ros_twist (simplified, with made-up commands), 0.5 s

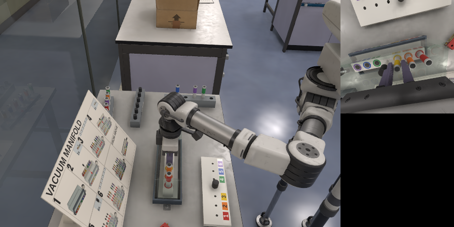R 724 137 103, 0 0 -100, -1 100 0, 22. Base. Camera 724 775 827, 1 -77 -64, -100 -3 3

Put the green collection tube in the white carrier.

twist: {linear: {x: -0.036, y: -0.038, z: 0.124}, angular: {x: 0.00, y: 0.00, z: 0.00}}
gripper: {position: 0.028}
cmd_vel: {linear: {x: 0.000, y: 0.000}, angular: {z: 0.000}}
